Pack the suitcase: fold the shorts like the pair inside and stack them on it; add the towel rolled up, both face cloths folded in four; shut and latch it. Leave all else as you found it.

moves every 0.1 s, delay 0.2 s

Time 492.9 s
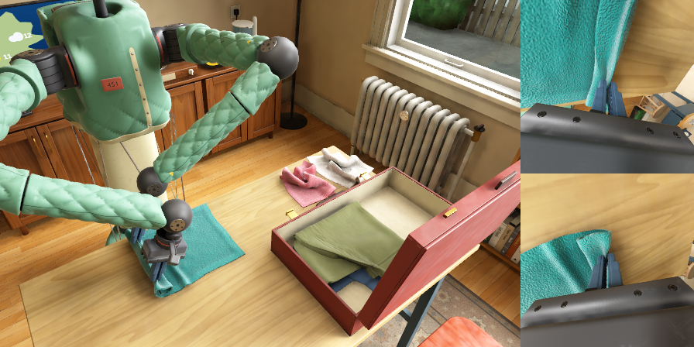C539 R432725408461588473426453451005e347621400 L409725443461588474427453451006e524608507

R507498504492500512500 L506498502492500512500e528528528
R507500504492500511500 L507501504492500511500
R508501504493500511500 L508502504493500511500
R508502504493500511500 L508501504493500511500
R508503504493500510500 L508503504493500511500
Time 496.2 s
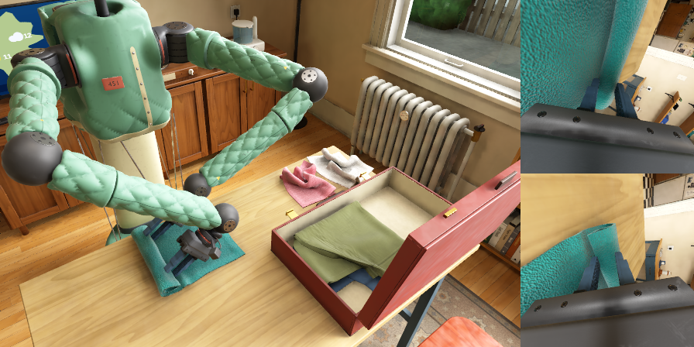C539 R440727414430554453455416470028e383625410 L417727449430554453455416470029e548642538

R504501501 L505502502
R508502504e510491505 L508502504
R511502507e517484509 L510501506
R513501508501500499500e516484509 L512501507501500499500
R513500508503500497500 L513500507502500497500
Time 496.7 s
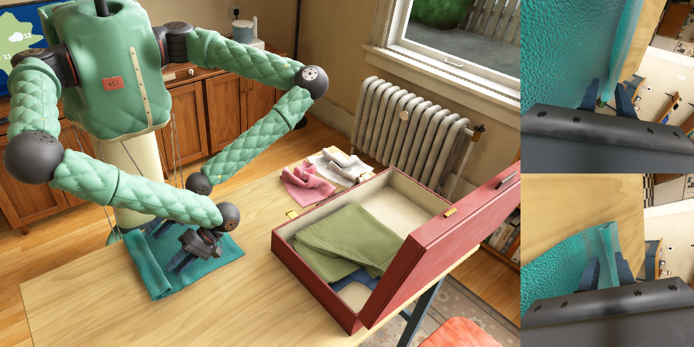C539 R443726416430554454455416470028e387622412 L420726450430555453455416470029e549640540

R512497506504500494500 L512497506504500495500e501466498
R508494504506500491500 L509494505506501492500e494454489
R504490502507500490500 L505490502507501490500e488448483
R502486501508500489500 L502487500509500488500e481439477
R500484499509500487500 L500483498509500487500e475434474
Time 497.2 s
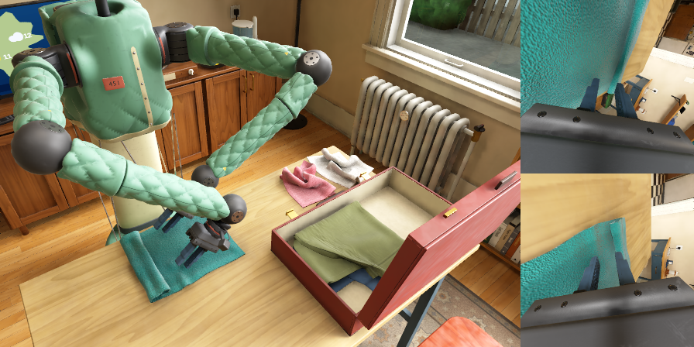C539 R449724420436564458447423465028e384618411 L426724454436563457447423465029e547620536

R496487496509500487500 L497486497509500486500e471445474
R495490494509500487500 L495490495509500486500e475461478
R494494494509500487503 L494493494510500487503e479476481
R494495495509500487500 L495494494510500487500e482485483
R494496495509500487505 L494495495509500487505e480486481
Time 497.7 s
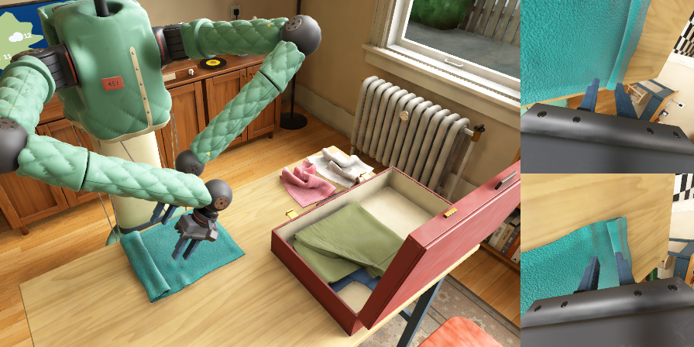C539 R447716419454583469431445454028e365614405 L424716453454583469431444454029e533595522

R494496495508500488500 L494496494508500488500e474479478
R494497495509500488500 L495497494509500488500
R494500495509500488500 L495498495509500487500
R495500495509500487503 L494499495509500487503
R495501495509500487500 L494501495509500487500
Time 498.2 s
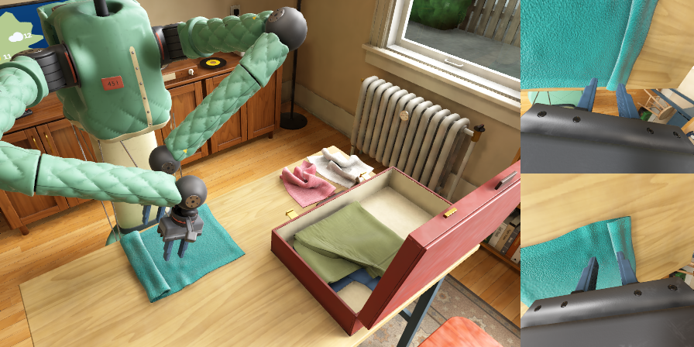C539 R444713416476596484421471447033e342616400 L421713451475596484421471446034e519586510

R495502495509500487500 L495502495509500487500e462483476
R495504496509500487500 L496503495509501487500e460485476
R495505496508501488504 L496504495508501488504e460488477
R495505495508501488500 L495505495508500488500e460491477
R497505496507500490500 L496504497507500490500e469494483
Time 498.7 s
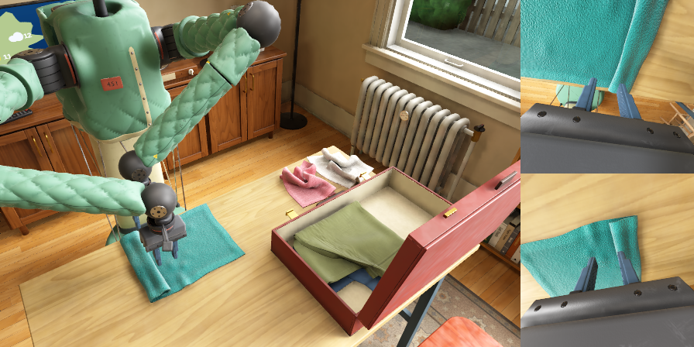C539 R440713414500600500417500444040e321623399 L417713448500600501417500445041e500581497

hold
R502502500
hold
hold
L500502499
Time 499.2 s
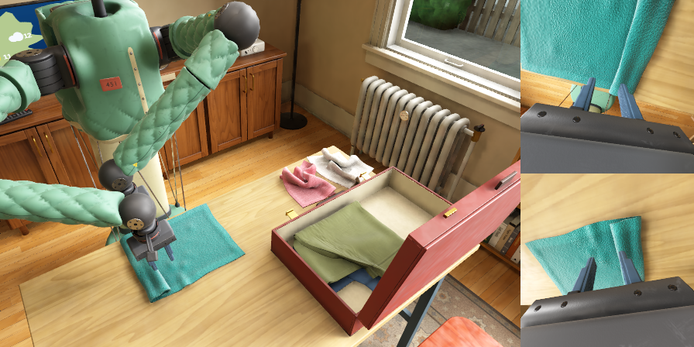C539 R438714413511599507417514445040e314626399 L416714447511599508417514445041e493581493

hold
R498503497 L498503497
R495505496 L495504495
R492507494 L492507493
R490508492500500501503 L490508492499500501503
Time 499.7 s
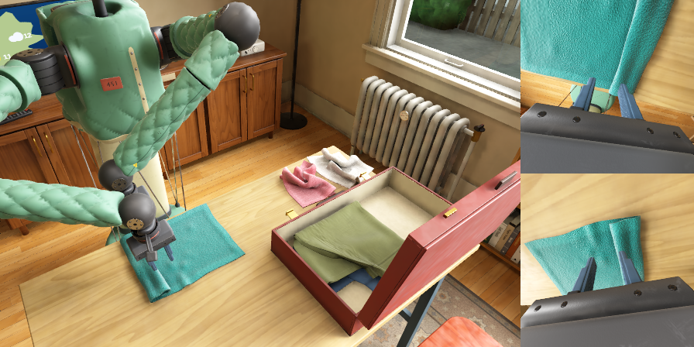C539 R437714412511599507417514445040e312627400 L414715447511599508417514445041e491582492

R490509492 L490509492
R491510492 L491510492
R492510493499499501500 L492510493
R493511494e489497502 L493510494499499501500e487501493
R494512495 L494511495
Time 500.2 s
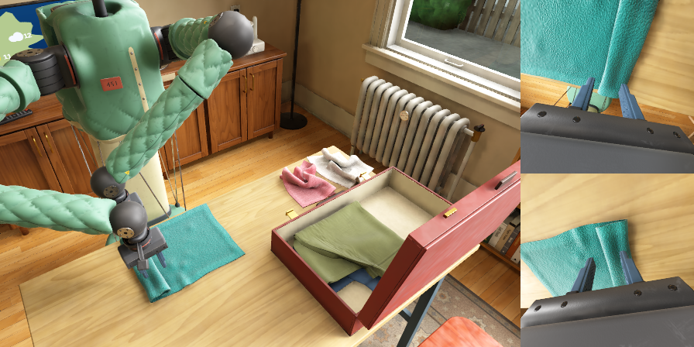C539 R432719408511599507417513445043e308629400 L409719443510599507417513445044e487586488

R495511495500500501503 L495512495
R496512496 L496512496499500501503
R498512498 L498512497
R500513499 L500513499
R501513499 L500513500
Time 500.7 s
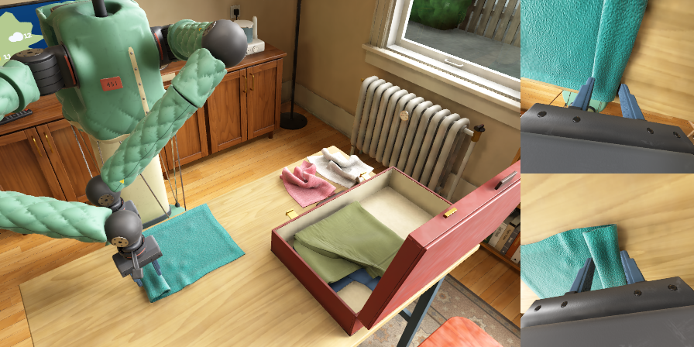C539 R428724406509599507418511444046e307630400 L405724440509599506418511444044e484590485

R501514499 L501513500
R501514500 L501514500e491502495
R501512500 L501512499
R501509500 L501509499
R501506500 L502506500
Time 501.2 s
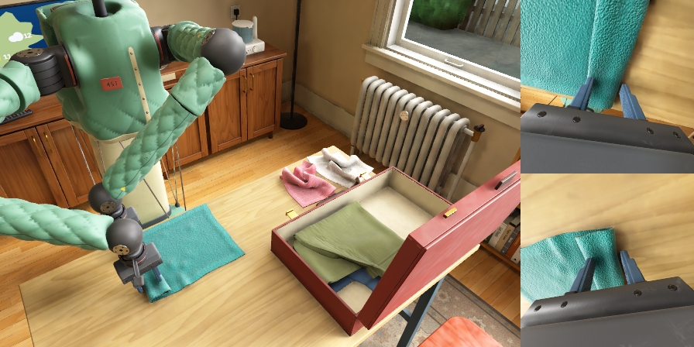C539 R428731406509599507418511444046e308633400 L405731440509599506418511444047e483594483

hold
hold
hold
R505503501499500501489 L504503501500500501489
R507503502499500502479 L507503503500500501478
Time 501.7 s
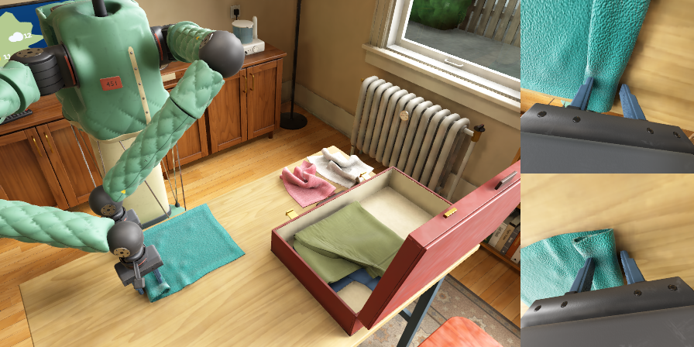C539 R428732406509599507418512444046e308634400 L405732440509599506418511444047e483595482

R508503503 L509502504
R507502503499501500472 L507502503500500500490
R506502502 L506502503500501500490
R505503502500500500493 L506502503500501500490
R505503503500500501493 L506503503500500500492
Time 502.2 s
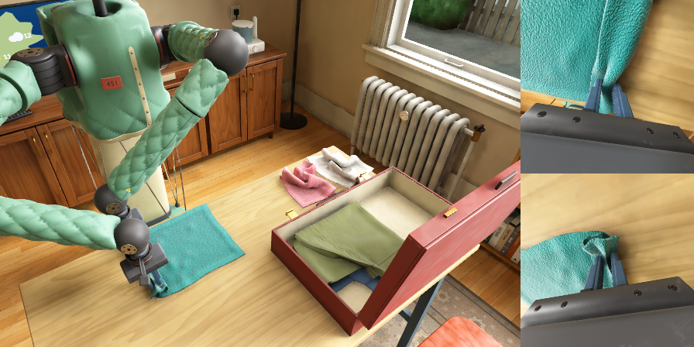C539 R431732408509599505417510445014e311634400 L408732442509599506417511445016e485594484

R505503502500500501500 L505503503500500500494
L504502502500500501495
R502503500 L502502501500500501495
L501503500500500500495
L501503500500500500495
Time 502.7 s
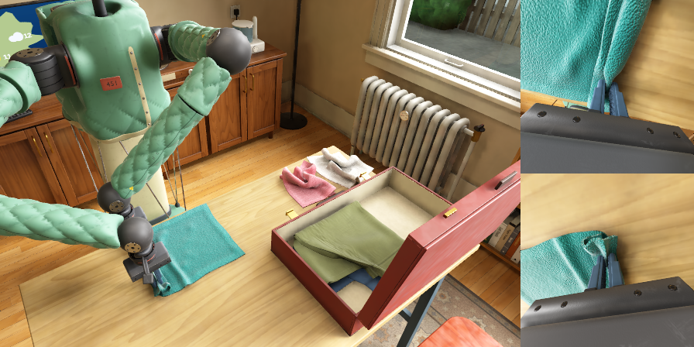C539 R432732409508600505417509445007e313634400 L409731443508600505417510445009e487594485

hold
hold
R499501498499500502500 L499501498499500502500
R496500496498500504500 L496500496498499504500
R494499495496500506500e501487500 L495498496496499507500e504495504
R494497495494500508500 L495497496495500509500
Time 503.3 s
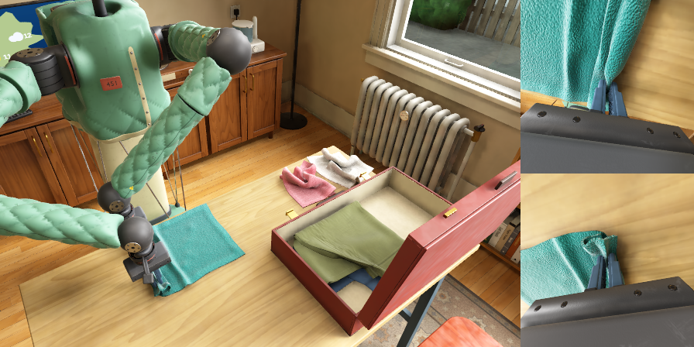C539 R432731408506600504417508444006e314633400 L409731442507600504417508445007e488594485

R497496497493500510500 L497496498493500511500
R500497499492500512500 L500497500492500512500
R503497501492500513500 L502497501492500512500
R504496501492500512500 L503497501492500512500e522499515
R504498501492500512500 L504497501492500512500
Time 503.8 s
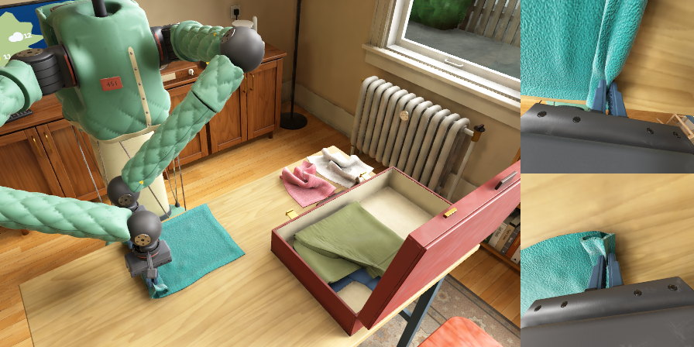C539 R429729407489599493418487445006e324626399 L407729441489599493418487445006e500595492

R504499502492500512500 L504498501492500512500
R504499502492500512500 L504499502492500513500
R504499502492500512500 L504499502492500512500e527511519
R505499502492500512500 L504499502492500512500e526514519
R505500503492500513500 L505500502492500512500
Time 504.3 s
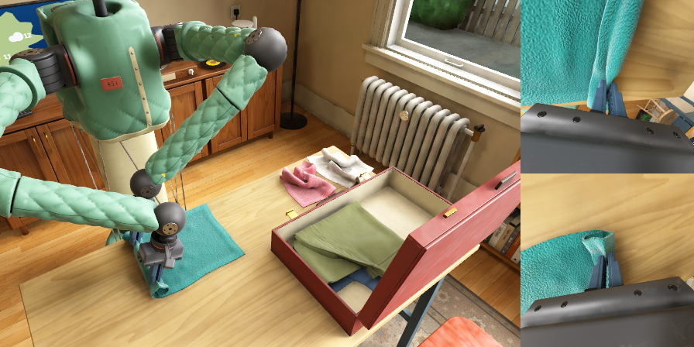C539 R431727408467592478423461449006e341622400 L408727442467592478424460449006e515600501

R506500503492500512500 L506500503492500512500
R506500503492500512500 L506499502492500513500
R507498503492500512500 L506499503492500513500
R507499504492500512500e533493509 L506500503492500512500
R507501504492500511500e533494510 L508501504493500510500
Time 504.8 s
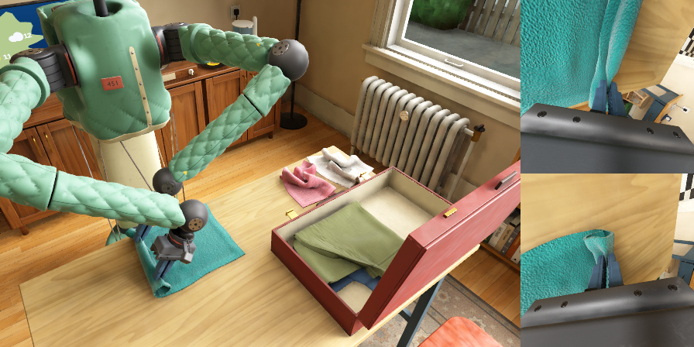C539 R434726410448578466435438457006e361620403 L411726444448578466435437456006e532616515

R508502504493500509500 L509502504493500509500
R508503504494500509500 L508504504494500510500
R508504504495500509500 L507504504494500509500
R508505504496500507500 L508505504495500507500
R508506505497500505500 L508505504497500506500
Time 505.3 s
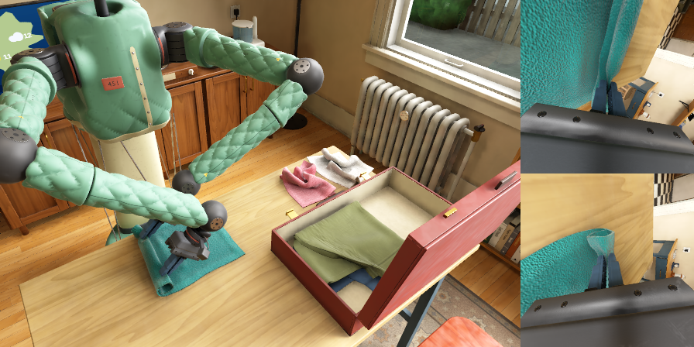C539 R437726412434562456449421466006e377621408 L415726447435562457449422465006e544635531

R507507504498500503500 L507506504498500504500
R507508504 L507508504
R506506502499500501500 L506507503
R504505501 L504505502500500501500
R502504500
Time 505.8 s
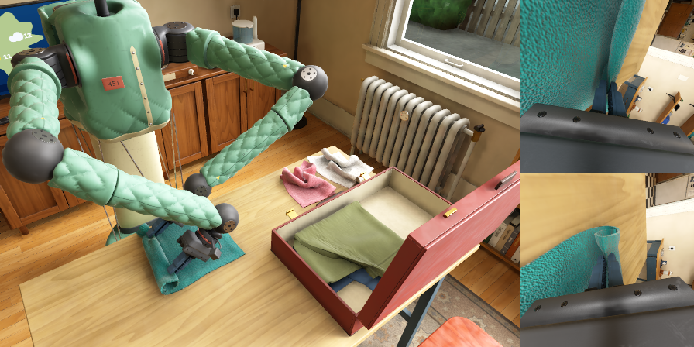C539 R442728415430555454454417469006e385624411 L419728449431555454454417469006e548640538

hold
R500502499
hold
hold
R502502500 L502503500
R504503502500499500500 L504503501
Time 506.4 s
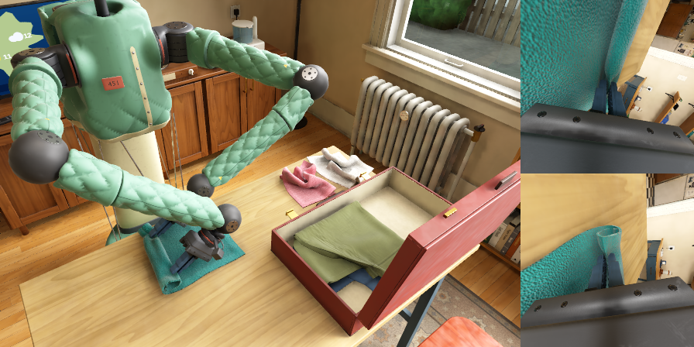C539 R442729416430554454455416470006e386625412 L420729450430555454455416469006e548640538

R505503503 L505503502499500500500
R505503502 L505503502
hold
hold
R500502499
